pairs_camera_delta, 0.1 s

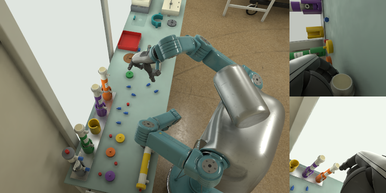R -16 -96 968, -2 55 83, -85 -45 27, 72, tips 15 -12 123, 16 105 124, 6 44 74. L 21 279 1288, -17 98 12, 98 18 -9, 42, tips 15 -16 124, 21 -76 125, 4 -70 125. Base. Camera 1254, 3 -55 -83

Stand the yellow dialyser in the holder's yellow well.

R: thumb thumb_x=+0 thumb_y=+0 thumb_z=+0 index index_x=+0 index_y=+0 index_z=+0 middle middle_x=+0 middle_y=+0 middle_z=+0 | L: position x=+0 y=+0 z=+0 grip=-2 thumb thumb_x=+0 thumb_y=+0 thumb_z=+0 index index_x=+0 index_y=-1 index_z=+0 middle middle_x=+0 middle_y=+4 middle_z=+0
